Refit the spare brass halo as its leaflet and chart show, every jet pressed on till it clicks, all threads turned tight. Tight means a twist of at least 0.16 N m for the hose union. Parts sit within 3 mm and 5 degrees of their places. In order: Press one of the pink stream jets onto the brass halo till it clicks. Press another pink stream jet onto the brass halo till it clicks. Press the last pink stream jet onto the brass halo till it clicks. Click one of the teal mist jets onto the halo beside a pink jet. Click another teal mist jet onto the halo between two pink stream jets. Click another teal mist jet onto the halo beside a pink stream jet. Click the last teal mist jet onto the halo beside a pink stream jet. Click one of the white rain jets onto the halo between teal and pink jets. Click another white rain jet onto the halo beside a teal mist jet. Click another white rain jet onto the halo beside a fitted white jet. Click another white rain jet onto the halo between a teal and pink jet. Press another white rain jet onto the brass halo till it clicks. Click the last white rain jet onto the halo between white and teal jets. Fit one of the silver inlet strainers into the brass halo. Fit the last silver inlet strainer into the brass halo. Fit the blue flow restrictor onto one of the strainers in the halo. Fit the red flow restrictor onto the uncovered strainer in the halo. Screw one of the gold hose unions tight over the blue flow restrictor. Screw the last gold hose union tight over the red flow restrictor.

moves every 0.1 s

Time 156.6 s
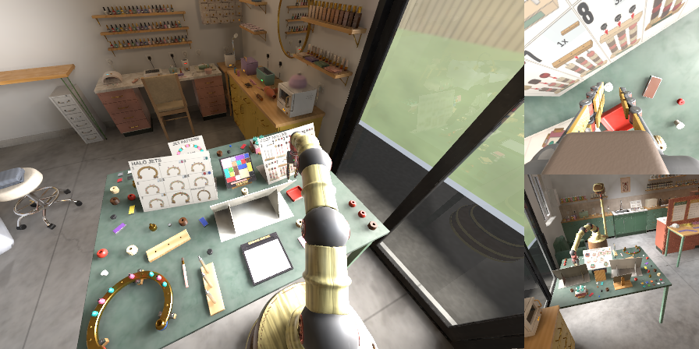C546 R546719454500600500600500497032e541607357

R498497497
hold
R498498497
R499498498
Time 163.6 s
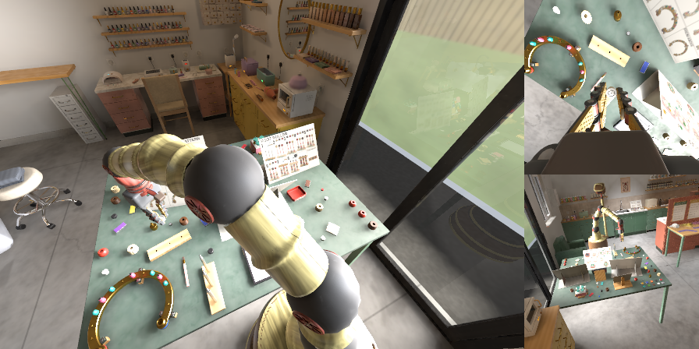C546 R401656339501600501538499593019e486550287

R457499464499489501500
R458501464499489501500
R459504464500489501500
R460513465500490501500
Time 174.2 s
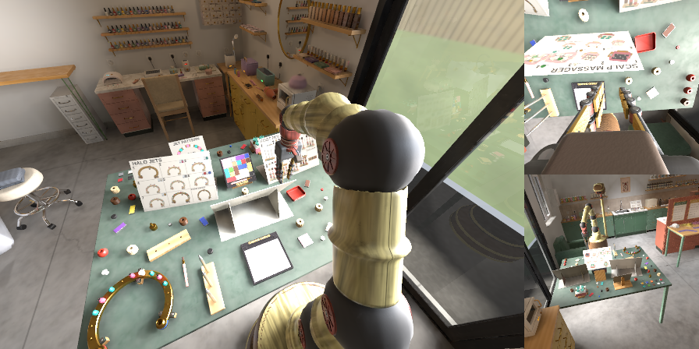C546 R525649387499600499594501534031e532538289

R553499525501511499500
R553498525501511499500
R553499524501510499500
R552499524501510499500
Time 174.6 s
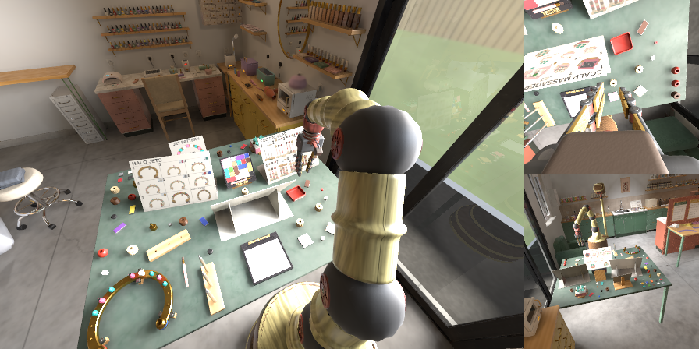C546 R544648396499600500598501521031e538541298

R552499524501511499500
R552499525501511499500
R551499524500511499500
R551502523500510499500
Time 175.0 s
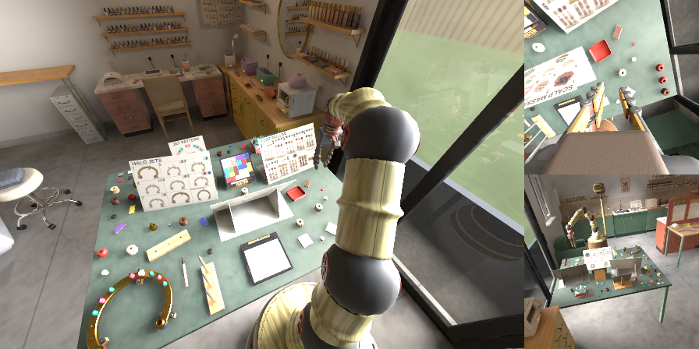C546 R568649407499600499600501503031e546547308

R550506523501510499500
R548515522501510499500
R544524520501509499500
R537534517501508499500
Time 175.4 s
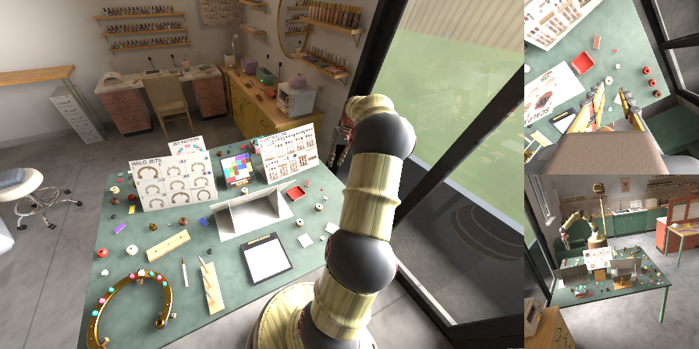C546 R586655415499600499600501491031e556556319

R528543513501506499500
R519550509501504499500
R510554504501502499500
R504555501501501499500
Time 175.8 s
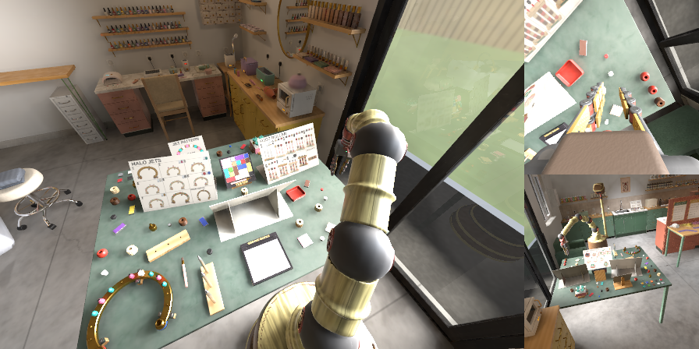C546 R596678420499600500599501484031e562566328

R500556499
R499556499
R498557499
R498553499
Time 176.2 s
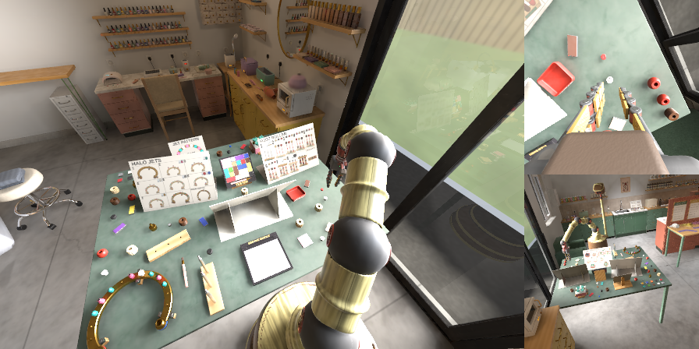C546 R596699420500600500599500484031e565576335

R498547498
R499535498
R499524498
R499513499
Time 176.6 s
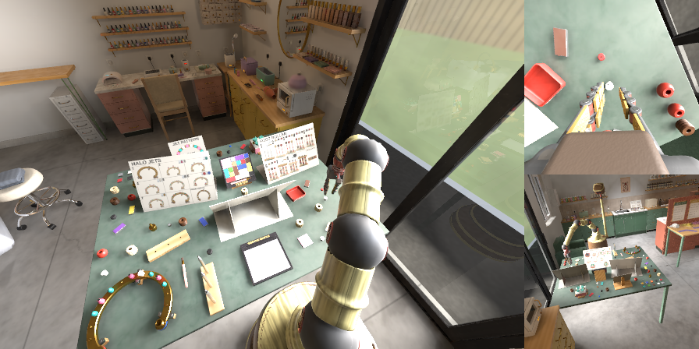C546 R596717420500600500599500484031e567585339

R499507499
R499503499
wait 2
R499498498
hold
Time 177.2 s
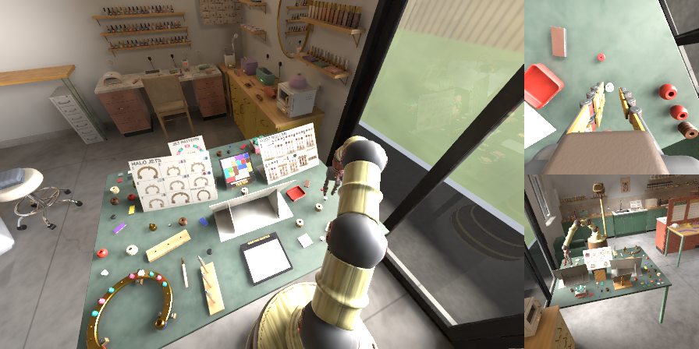C546 R596719420500600500599500484031e567586340

R498504498
R496515497
R495523496
R496523497
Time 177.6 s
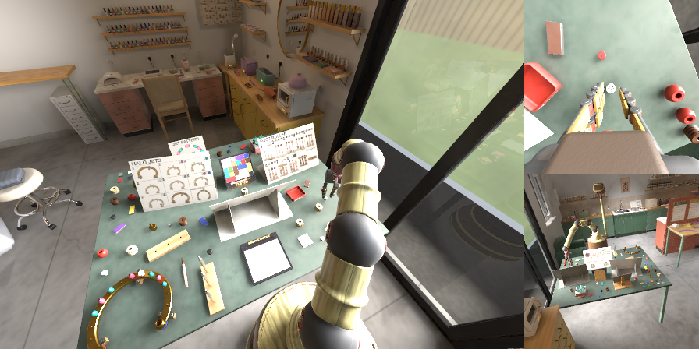C546 R595725419500600500599500484031e567589341

R498518498
R499511498
R499504499
R499500498
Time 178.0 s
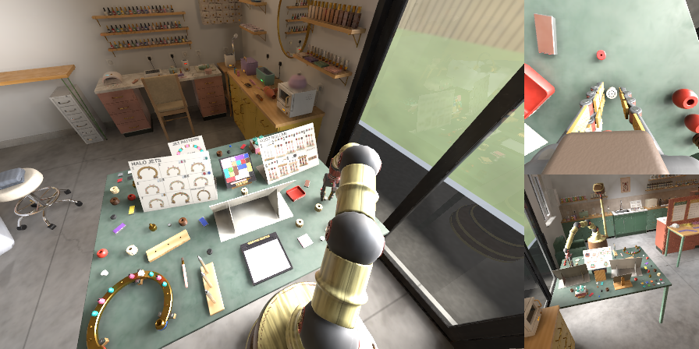C546 R594731419500600500599500484031e567593343

hold
hold
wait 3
R498498498
hold
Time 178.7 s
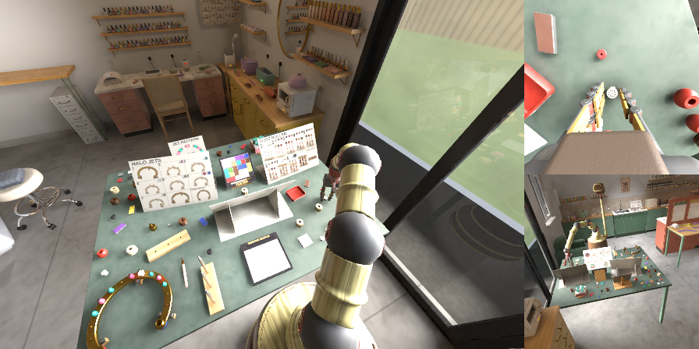C546 R594731419500600500599500484031e567593343

hold
hold
R499498499500500500469
hold
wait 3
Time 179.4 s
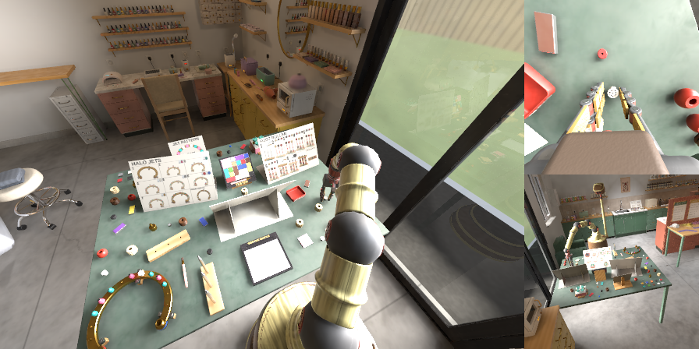C546 R594731419500600500599500484031e567593343

hold
hold
hold
hold
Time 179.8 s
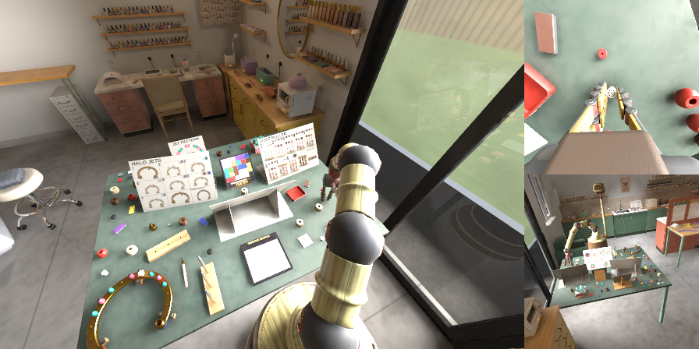C546 R594731419500600500599500484020e567593343

hold
hold
hold
R500492499
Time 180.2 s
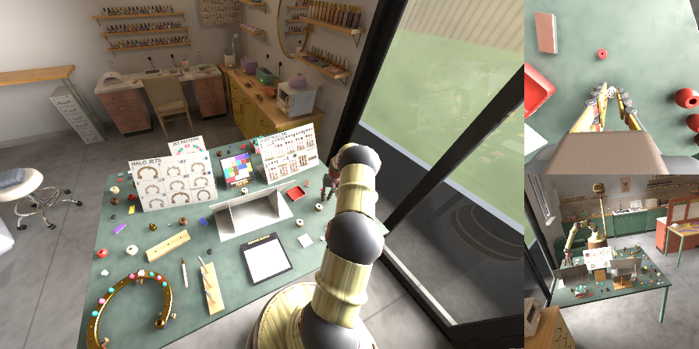C546 R594731419500600500599500484019e567593343

R500481499
R500468499
R499457498
R499451498
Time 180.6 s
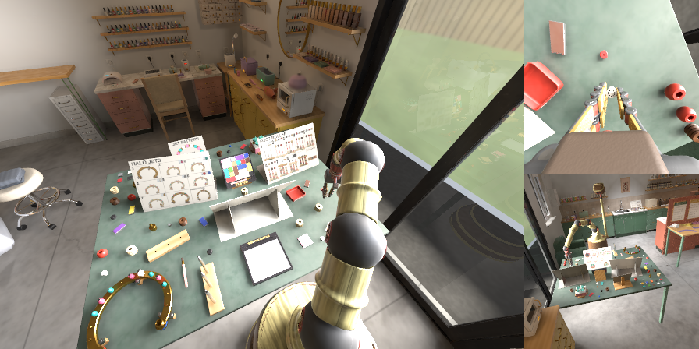C546 R594722419500600501599500484019e566586339

R499446499
R500443499
R500441499
R499441498
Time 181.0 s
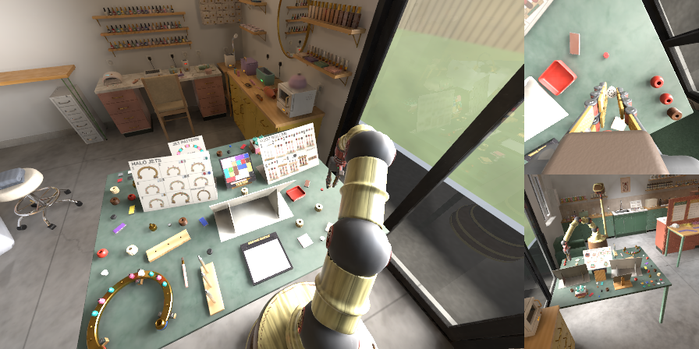C546 R594697419500600501599500484019e563573333

R497442497
R493442495
R488444491499499500500
R480448486499497500500
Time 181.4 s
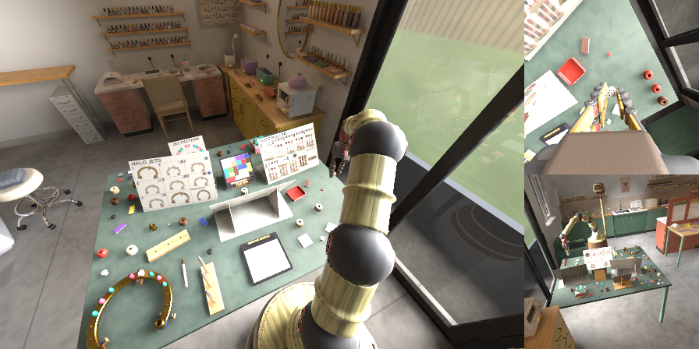C546 R592677418500600501599500484019e559562325

R472455480500496500500
R465464476500496500500
R458473472499495500500
R455483469499495501500
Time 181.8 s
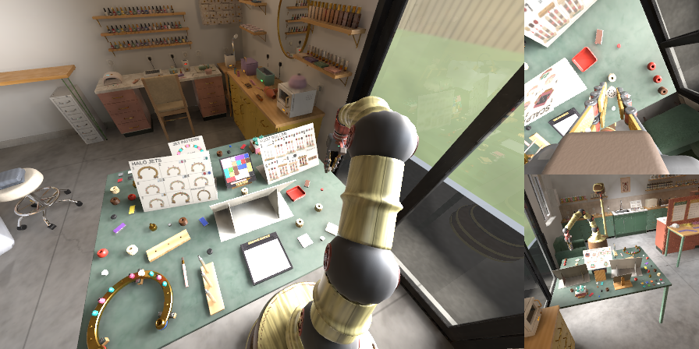C546 R580659410501600501599499490019e551551313

R453491468499494501500
R453496468499494501500
R452499468499494500500
R452499468500495501500
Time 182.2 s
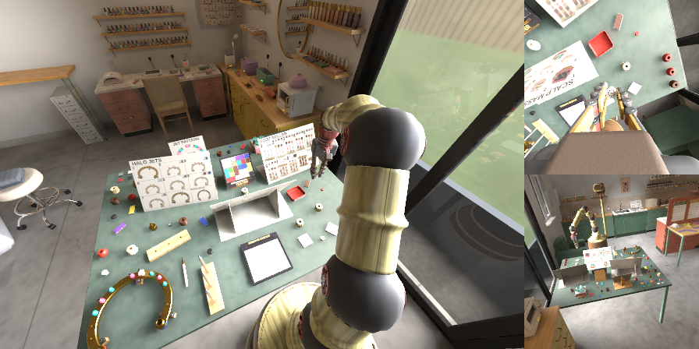C546 R561656397501600500600499498019e543544301

R452499467500494501500
R452499467499494501500
R452499467499494501500
R452499468500495501500
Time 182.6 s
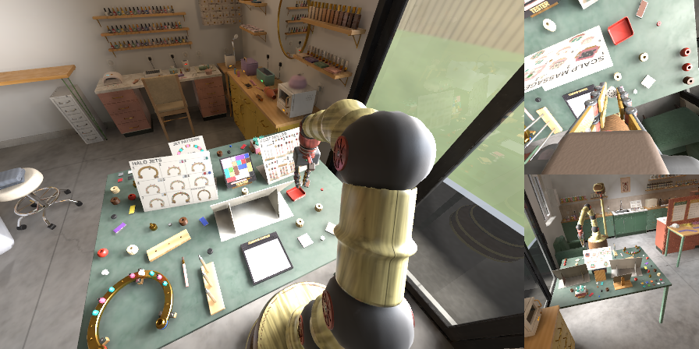C546 R541656385501600500600499507019e536539289

R452499468500494501500
R453499468499494501500
R453499468499494501500
R452499468499494501500
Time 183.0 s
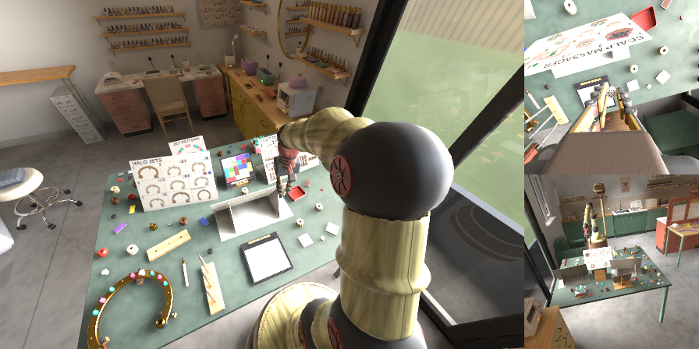C546 R521656372501600500599499515019e532537279

R452499468500494501500
R453499468500495501500
R453499468499495501500
R453499469499494501500
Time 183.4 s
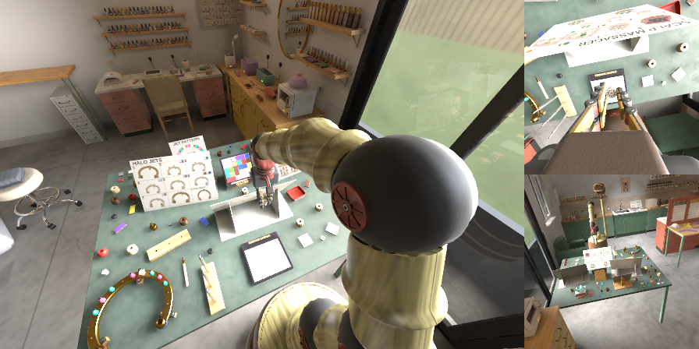C546 R498656357501600501597499524019e530535271

R453499469499494501500
R453499468499494502500
R453499468499494502500
R454499468499494501500
